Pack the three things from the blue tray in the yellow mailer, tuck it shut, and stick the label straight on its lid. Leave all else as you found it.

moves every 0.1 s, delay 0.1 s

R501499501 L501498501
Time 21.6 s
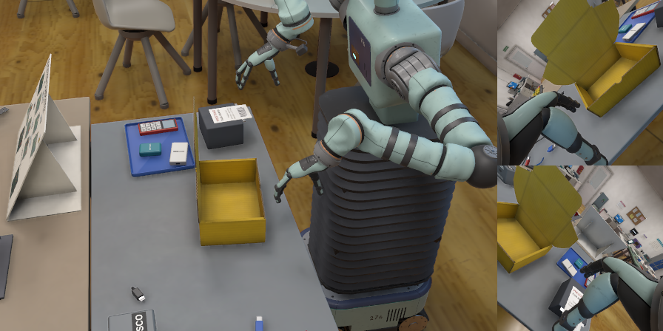C538 R507702596500600500401500483081t513490603i518589604m503590605e515629668 L529723507500600501599500517081t513510603i518411604m503411605e623691493

B503502506
B512508521
B522515538
B528519548
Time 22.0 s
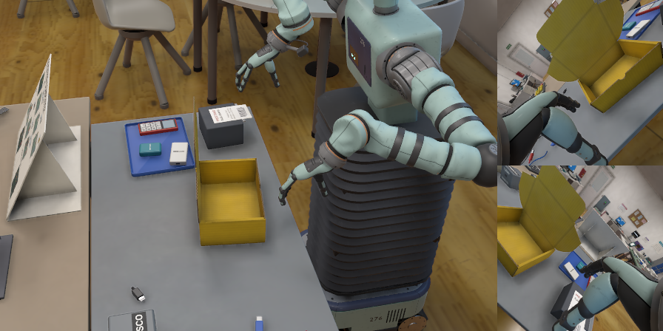C538 R506701590500600500402500479081t513490603i518589604m503590605e512629663 L533722502500600500598500521081t513510603i518411604m503411605e625691492

B528519548
B522515539
B512508522
hold
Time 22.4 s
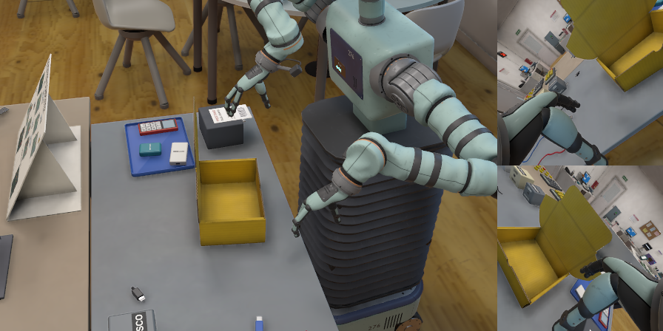C538 R501703565501600501406501467081t513490603i518589604m503590605e498629640 L538724482500600502594499533081t513510603i518411604m503411605e633691486

R505495510
hold
hold
hold
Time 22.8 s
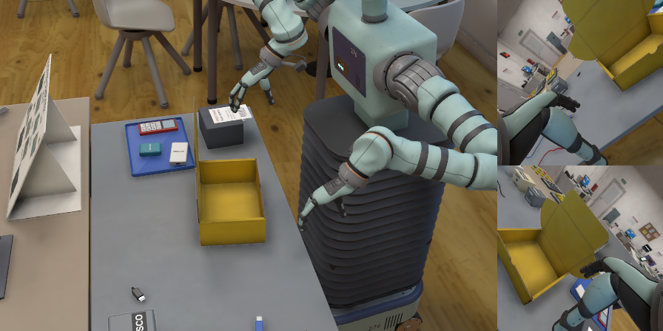C538 R503701568500600500406500466081t513490603i518589604m503590605e497629639 L540722485500600500594500534081t513510603i518411604m503411605e635691486

hold
hold
hold
hold
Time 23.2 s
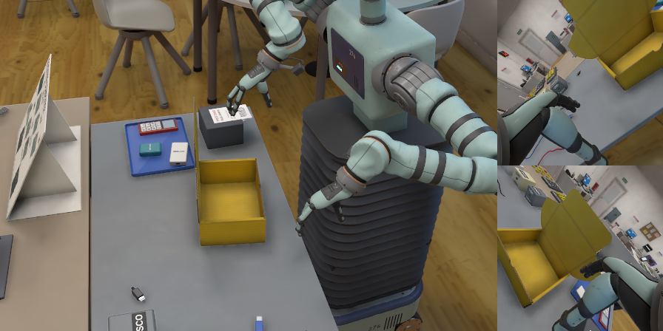C538 R502702566500600500406500466081t513490603i518589604m503590605e497629639 L539723483500600501594500534081t513510603i518411604m503411605e634691486

hold
R501500500500500499500
R504504501497502493500
R511510503493506483500e487513511
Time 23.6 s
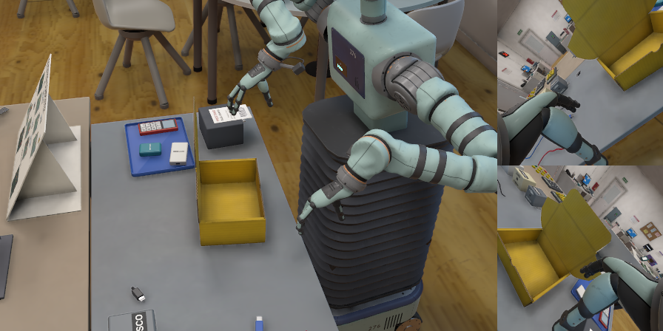C538 R503702567502600500406502467081t513490603i518589604m503590605e497629639 L539723483500600501594500534081t513510603i518411604m503411605e634691486

R518515505490510473500e482520517
R524515506486515462500e476530526
R528510505483522452500e473538536
R527499503481529444500e476546544
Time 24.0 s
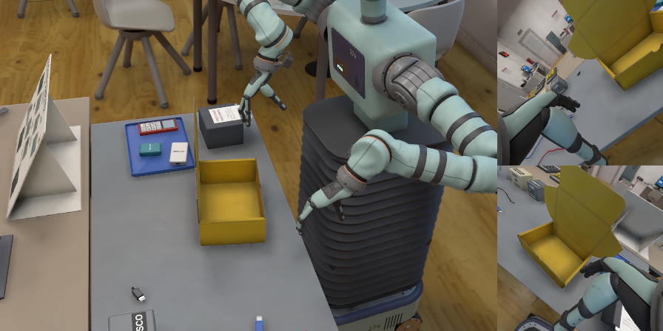C538 R513708567545586478411542481081t513490603i518589604m503590605e489638647 L539723483500600501594500534081t513510603i518411604m503411605e634691486

R520488502480536437500e479552552
R504477503482543431500e486557559
R482469507484548428500e496557564
R460470515486552426500e507552566
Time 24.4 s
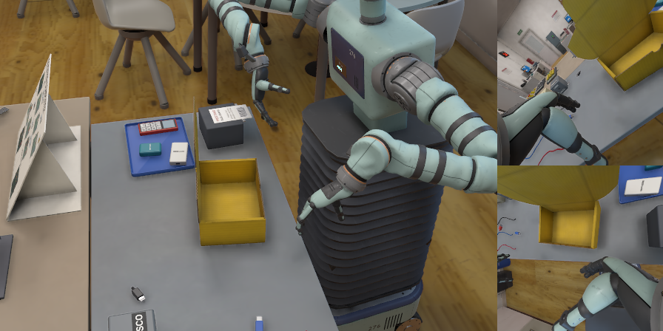C538 R518699566565511425479598496081t513490603i518589604m503590605e480659668 L539723483500600501594500534081t513510603i518411604m503411605e634691486

R441479525487553427500e517545565
R429493536489552431500
R427508547491550437500
R433520554491547443500
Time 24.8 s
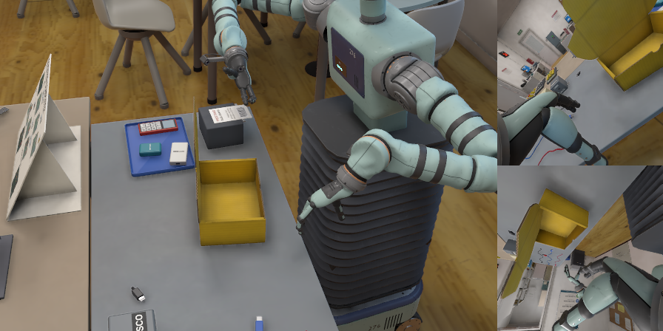C538 R488692578474469408561568460081t513490603i518589604m503590605e487677696 L539723484500600501594500534081t513510603i518411604m503411605e635691486

R444527557492542452500
R457529555494536462500
R471525546496528472500
R483518533497520481500
